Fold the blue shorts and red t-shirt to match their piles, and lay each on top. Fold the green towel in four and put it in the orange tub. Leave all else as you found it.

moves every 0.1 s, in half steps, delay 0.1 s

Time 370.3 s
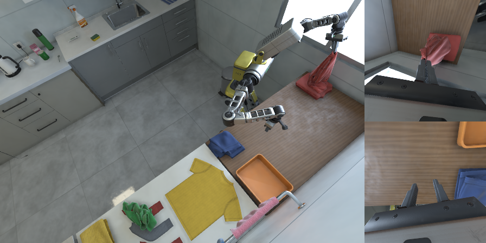C559 R610794393500600500428500431040e539750393 L731738507523592467462540584003e706734580

hold
hold
hold
hold
R500494500 L500494500e497490503
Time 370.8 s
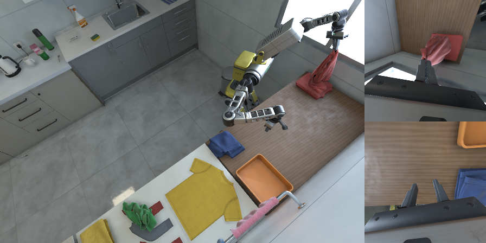C559 R610794393500600500428500431040e539750393 L731735507524590465465542584003e706733579

R500480500e501480499 L500482500e497476503
R500464500e501464499 L499464501e499464501
R500452500e501456499 L500452500e500454497
R500446500e503454497 L500444500e500450494
R500450500e501456499 L500450500e501454496
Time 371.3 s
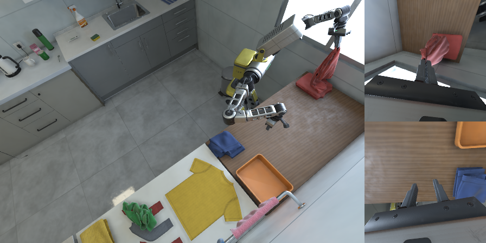C559 R610788393500600500428500431040e539744393 L731729507524591465465542584003e706726580

R500456500e501456499 L500456500e500456500
R500460500e500456500 L500460500e499458501
R500464500e500458500 L500462500e500460503
R500474500e499464501 L500474500e500468506
hold
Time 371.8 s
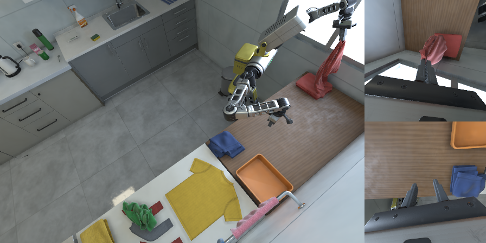C559 R610774393500600500428500431040e539732393 L731716507524591465465542584003e706714579

L500498500
R500498500 L500496500
R500494500 L499492499
R500492500e500492500 L500492500e500492500
R500492500e500488500 L500492500e500490503
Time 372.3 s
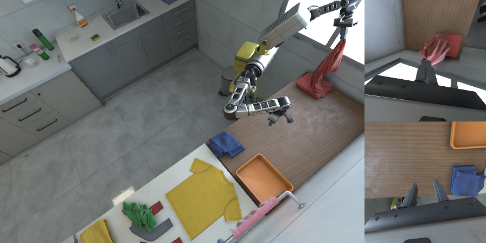C559 R610773393500600500428500431040e539730393 L731714507524591465465542584003e706712580

R500492500e500488500 L500492500e499490501
R500492500e500492500 L500492500e500492500
R500490500e500492500 L500490500e500490500
R500490500e500490500 L500488500e500490500
R500490500e500490500 L500490500e500490500
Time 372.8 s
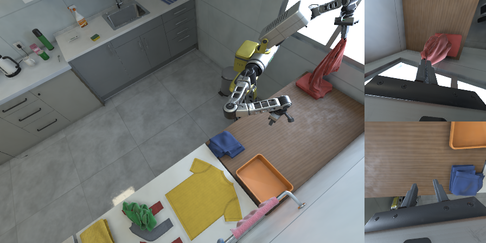C559 R610770393500600500428500431040e539727393 L731712507524591465465542584003e706709580

R500492500e500492500 L500492500e500492500
R500492500e500492500 L500492500e500492500
R500494500e500492500 L499492501
R500494500 L500494500
L500496500
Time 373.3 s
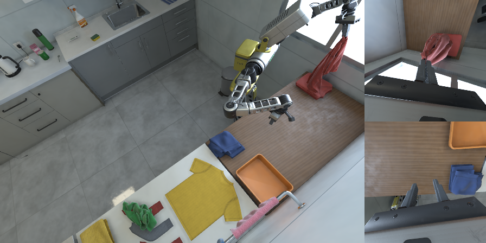C559 R610768393500600500428500431040e539724393 L731710507524591465465542584003e706707580

hold
hold
hold
hold
hold
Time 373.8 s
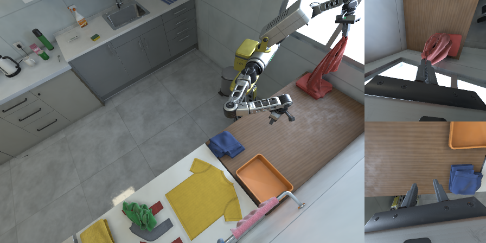C559 R610768393500600500428500431040e539724393 L731709507524591465465542584003e706706580

hold
hold
hold
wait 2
L497490494500502500500
L496480490500504497500
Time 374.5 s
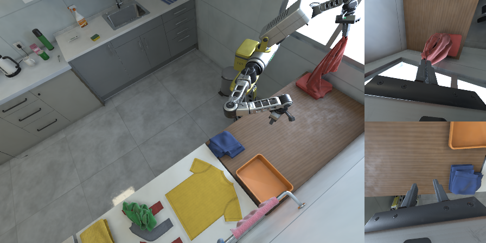C559 R610768393500600500428500431040e539724393 L731709507524591465465542584003e706706580

L493472487501506496500
L492472486501506496500
L490476482500506497500
L489484480499506499500
L484492479500508500500
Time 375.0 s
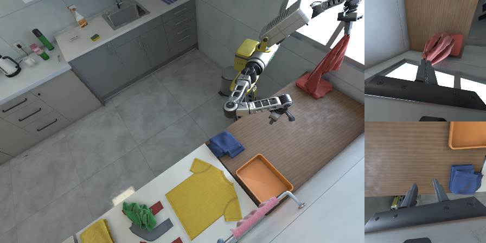C559 R610768393500600500428500431040e539724393 L729703504525590464470542585003e706703575

L479498476500510500500
L470500470500512500500
L465500467499514501500
L460500463500514503500
L456502462500516503500
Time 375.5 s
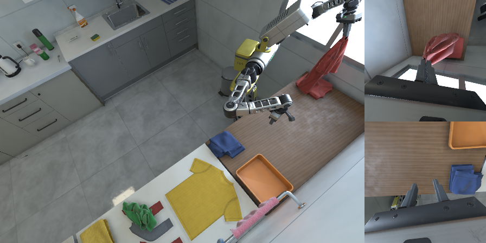C559 R610768393500600500428500431040e539724393 L722702496521590462478542588003e707701571

L453502459499516504500e503488477
L453500459499516504500e501486476
L453500462499516504500
L455502463500516503500
L460500466500514503500
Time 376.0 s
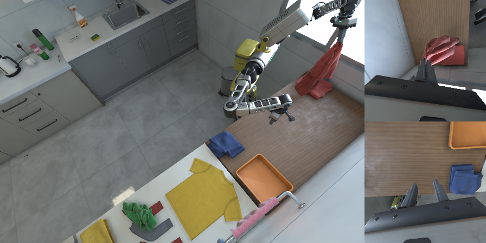C559 R610768393500600500428500431040e539724393 L711702487513590459489542590003e708698564

L465500470500512503500
L470500476500510503500
L479500482500508503500
L487500490
L497500497
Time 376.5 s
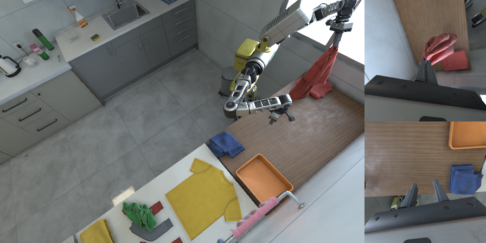C559 R610768393500600500428500431040e539724393 L701702478505591458499542591003e709697557

hold
hold
hold
B500500499
B500500491
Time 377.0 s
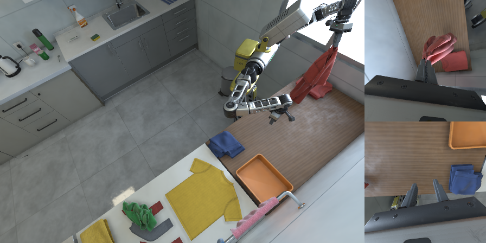C559 R610768393500600500428500431040e539724393 L701702478505591458499542591003e709697557

B500500476
R497500500 B500500459
R496500499 L497500497 B500500445
B500500436
L499498499 B500500433
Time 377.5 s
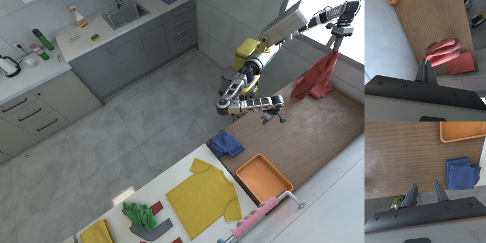C559 R597768392500600500421500439040e526724401 L697703467500591458509542590003e714697544

B500500436
B500500444
B500500456
B500500471
L501500501 B500500487
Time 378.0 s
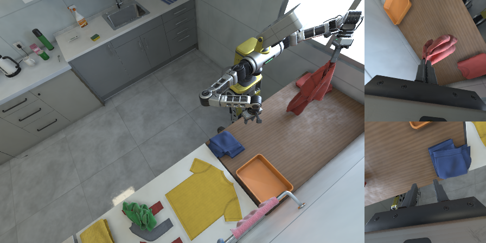C559 R571768395500600500409500458040e504724420 L684702446491591459529542586003e718697518

R503500500 L503500503
hold
hold
hold
hold
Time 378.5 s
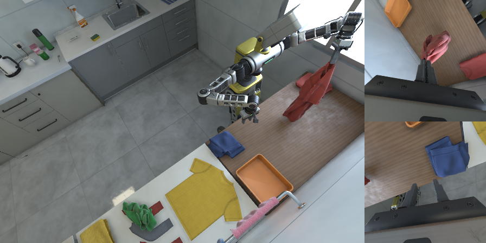C559 R569768396500600500408500460040e502724421 L683702444490591459531542586003e718697515

hold
hold
hold
hold
hold
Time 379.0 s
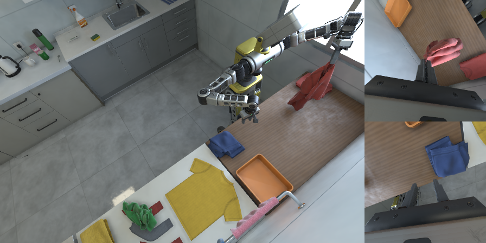C559 R569768396500600500408500460040e502724422 L683702444490591459531542586003e718697515

hold
hold
hold
hold
hold
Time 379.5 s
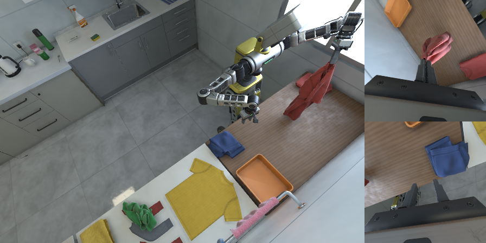C559 R569768396500600500408500460040e502724422 L683702444490591459531542586003e718697515

hold
hold
hold
hold
hold
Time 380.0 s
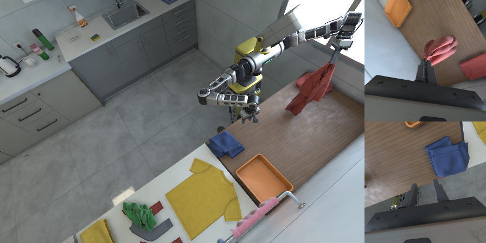C559 R569768396500600500408500460040e502724422 L683702444490591459531542586003e718697515

hold
hold
hold
hold
hold
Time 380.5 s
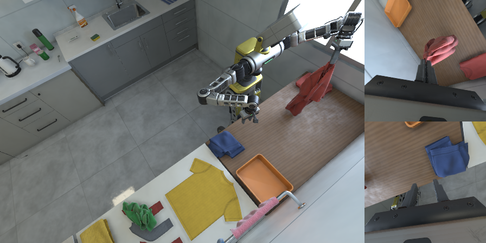C559 R569768396500600500408500460040e502724422 L683702444490591459531542586003e718697515

hold
hold
hold
hold
hold
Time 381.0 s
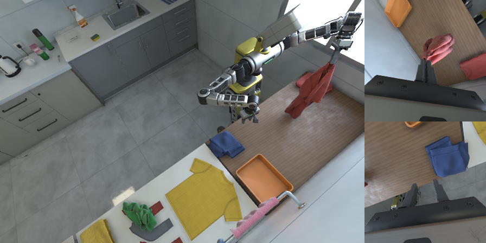C559 R569768396500600500408500460040e502724422 L683702444490591459531542586003e718697515

hold
hold
hold
hold
hold
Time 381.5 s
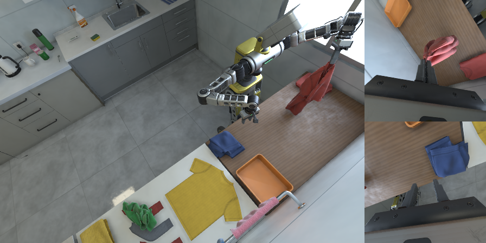C559 R569768396500600500408500460040e502724422 L683702444490591459531542586003e718697515

hold
L486500492500504500500
L473502482499508499500
L462502473499510499500
L458502472497510500500
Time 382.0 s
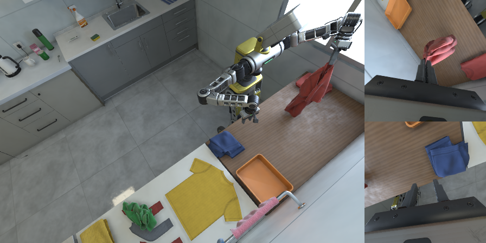C559 R569768396500600500408500460040e502724422 L680703442489591459533542584003e718696513

L452502469497510500500
L449502466496512499500
L443504463496514499500
L441504460496516499500
L439502459497516497500
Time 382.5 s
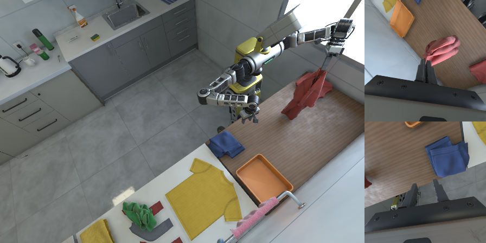C559 R569768396500600500408500460040e502724421 L669703435486590458541544580003e713695503

L438502458496516499500e467486456
L435504458496516499500
L435504458496516499500
L433504456496516499500
L435504458496516499500
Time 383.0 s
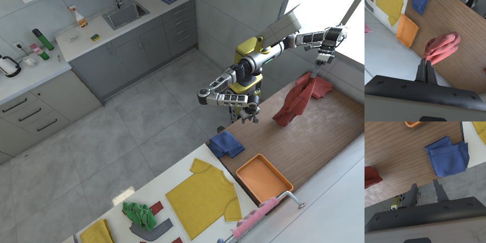C559 R569768396500600500408500460040e502724421 L650704422481589458555545570003e704692490

L436502459496516499500
L439502459496516499500
L441504460496516499500
L443504463497514500500e453492470
L449502466497512500500e456494476
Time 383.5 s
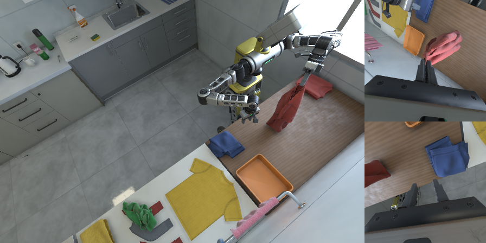C559 R569768396500600500408500460040e502724421 L634705412477588459565546561003e691691478

L452500469496512499500
L458502472496512499500
L463502475497510500500
L470502482497508500500
L477500486
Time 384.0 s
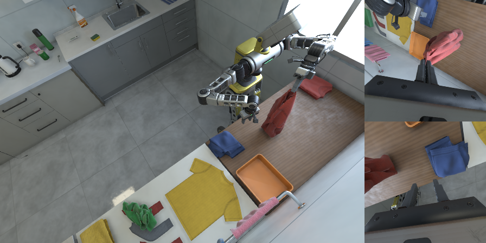C559 R569768396500600500408500460040e502724421 L620706403472587460572547551003e680691472

L486500492
L494500497500502500500
L500500500
hold
hold
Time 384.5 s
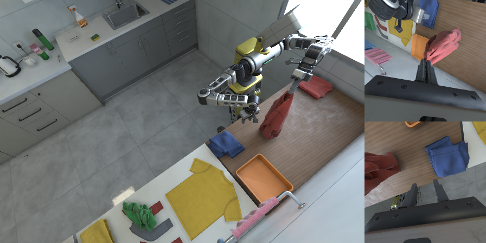C559 R569768396500600500408500460040e502724421 L617706401471587460573547549003e676691470

hold
hold
hold
hold
hold
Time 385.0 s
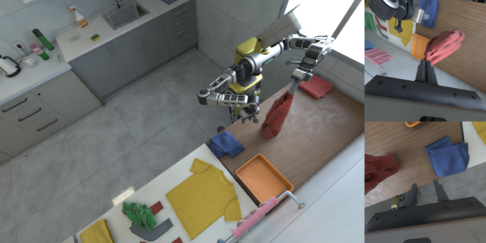C559 R569768396500600500408500460040e502724421 L617706401471587460573547549003e676691470

hold
hold
hold
hold
hold
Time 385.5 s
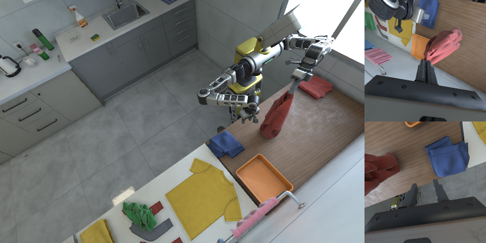C559 R569768396500600500408500460040e502724421 L617706401471587460573547549003e676691470

hold
hold
hold
hold
hold
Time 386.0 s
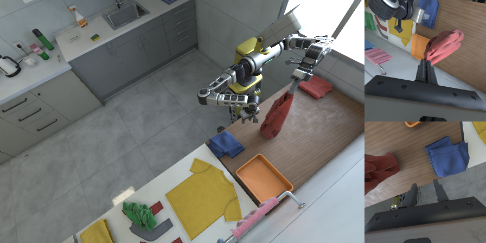C559 R569768396500600500408500460040e502724421 L617706401471587460573547549003e676691470

hold
hold
hold
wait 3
L501508501
L504520501
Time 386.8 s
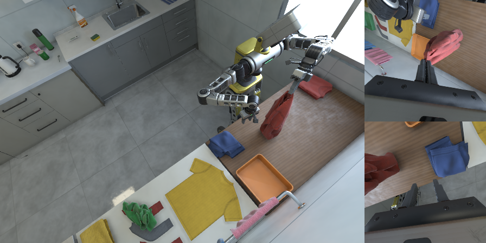C559 R569768396500600500408500460040e502724421 L617706401471587460573547549003e676691470

L508528503
L510532504
L517538511
L527540518500500503500
L542546525e561526521
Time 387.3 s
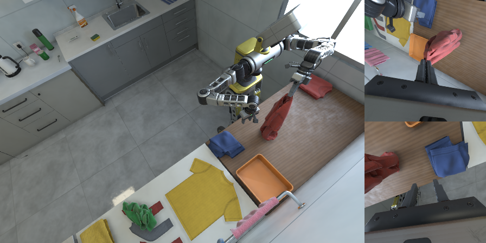C559 R569768396500600500408500460040e502724421 L620715402471587460573547549003e682695471

L555550532e568528531
L562552540501502501500e572536538
L568554542503502503500e572542544
L569556541503502503500
L566558541503502503500
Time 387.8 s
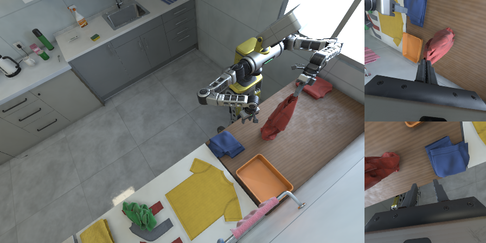C559 R569768396500600500408500460040e502724422 L636729412469586461573549549003e701705479

L564558541
L562558540501502501500
L562560540503502503500
L564562538
L565562540
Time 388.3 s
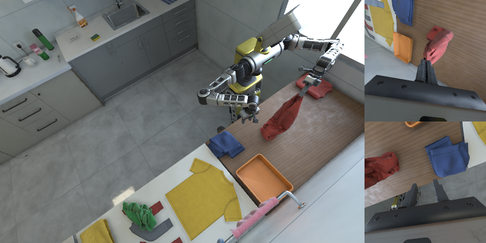C559 R569768396500600500408500460040e502724422 L652744422466586462572550548003e716718495

L564564541501502501500e531536571
L564564541503502503500e527530575
L562562540503502503500
L561562538
L558562538501502501500
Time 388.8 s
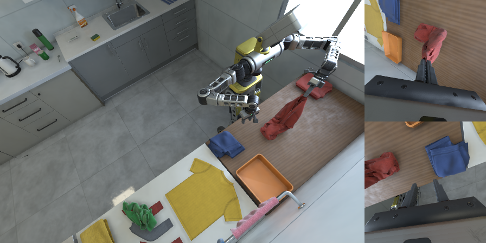C559 R569768396500600500408500460040e502724422 L669761433464586464572550548003e724728514

L558562538503502503500
L558562538
L557560537501500501500
L555560538501500501500
L555560538503502503500
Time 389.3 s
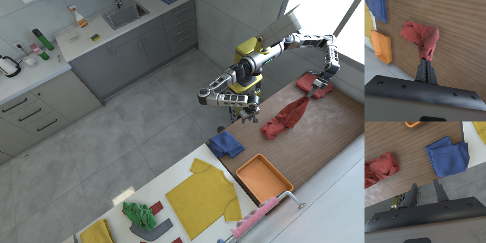C559 R569768396500600500408500460040e502724422 L686779444462586465571551548003e725735531

L555560538
L554560534
L550560532501500501500
L545558531501502501500
L542558528501502501500
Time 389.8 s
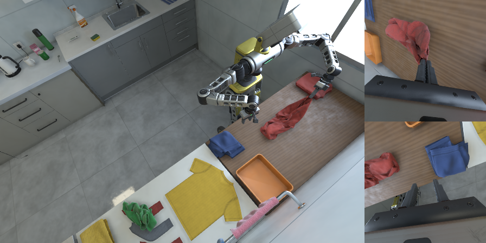C559 R569768396500600500408500460040e502724422 L701796454460586467571552548003e724738542

L540560525503502500500
L537562525e497510503
L535564524503500500500e499508499
L535564524503500500500
L530562521503502500500
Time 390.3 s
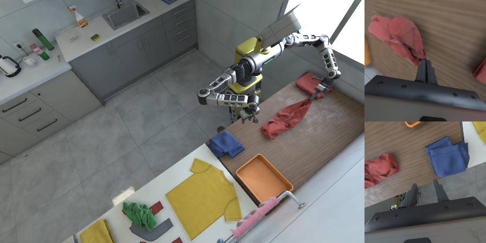C559 R569768396500600500408500460040e502724422 L711813460459586470571551548003e723741545

L527556518503502500500
L523546514
L518534513501500499500
L510518507
hold
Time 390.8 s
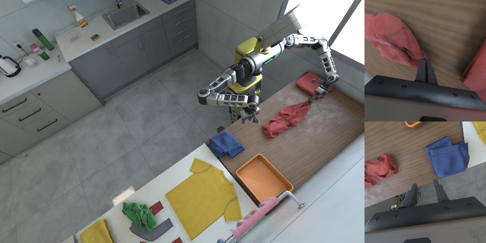C559 R569768396500600500408500460040e502724422 L717825465458586472572550548003e722746543

hold
L500500500
hold
R503500500500498500500 L500500500500500500511
R510504501500494500500
R518506504500488500500 L500500500500500500514
R524508504500484500500
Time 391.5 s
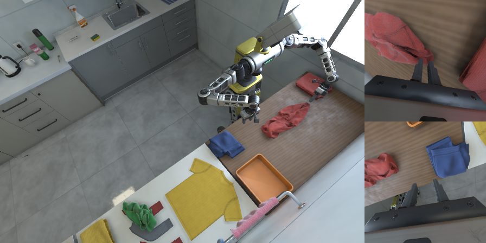C559 R570768396500600500409500458040e502724421 L717825465459586472572550548014e722746543

R527510504500482500500 L500498500
R531512506500478500500 L503492503
R533512507500476500500 L508484506
R535512507500476500500 L516472510
R537514506500474500497 L518464510
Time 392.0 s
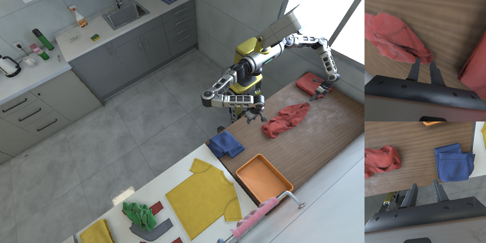C559 R578771398500600500420500440040e507723415 L718823466459586472572550548025e722745544

R540514506500474500500 L516462510501500501500
R541514507500472500500 L511464506503502500500
R542516508500472497500 L503464500501504499500
R542516508500470497500 L493466496501506496500
R542516508500470500500 L486466492503508492500
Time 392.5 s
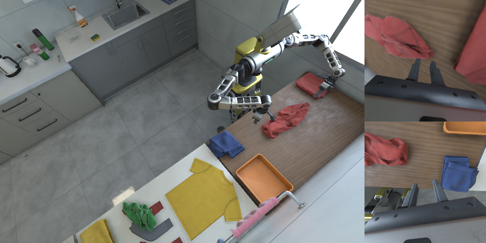C559 R589775400500600500438500422037e516721408 L721813467459587473573549547025e723741546

R544516507500470500500e545490475 L479466487503512489500
R544516507500470500500 L473466482504516487500
R542514508500470500500 L467466479504520484503
R542514508500472500500 L465466476506522483500
R542514508499472499500 L462464476506522480503
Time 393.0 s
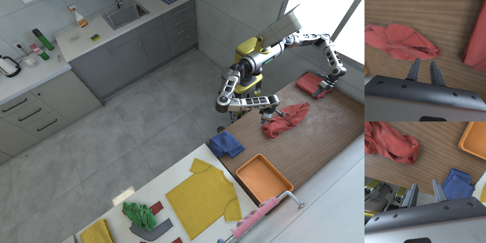C559 R600779402500600500460500408037e528720402 L715805463466592480583539539027e724739544

R541514507499472499500 L460466475506524480500
R538514507500474500497 L460466475506524480500e506488449
R537514506501476499497 L460468472507524479500
R534514506501476499500 L462468473507524479503
R531510506500478500500 L463472475506524480500
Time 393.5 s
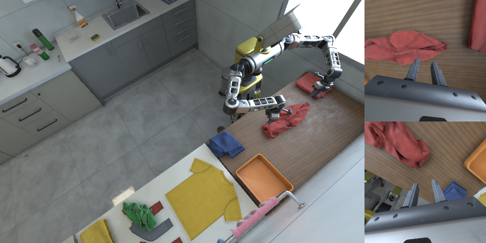C559 R611783404500600500484500401034e539721397 L705795456481598492596520521030e725736532

R530510507500480500500 L465474476506522483500
R527510504500482500500 L467476479504520484500
R523508503499484499500 L472478480504516487500
R518506504499488499500 L479482484503512489500
R514504503500490500500 L486488489503510492500
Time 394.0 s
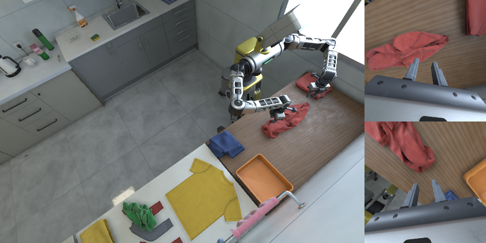C559 R619786405500600500504500400034e547722395 L695788450497600499600503502033e724734518

R507502501 L492494494501506496500
hold
R500500500
hold
hold
L497504497501492501500
